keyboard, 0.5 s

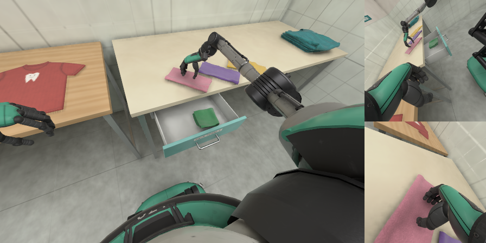R 63 432 613, 0 100 0, -91 0 41, 50, tips 15 15 125, 21 80 126, 4 79 125, -13 80 122, -27 82 109. L -392 334 156, 9 100 4, -79 10 -60, 35, tips 15 -22 124, 21 -72 125, 4 -72 125, -12 -72 122, -28 -75 109. Base. Head -23 49. Camera 1266, 5 83 56, 100 -6 0

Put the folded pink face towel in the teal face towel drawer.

R> d2 f17 s3 L> x1
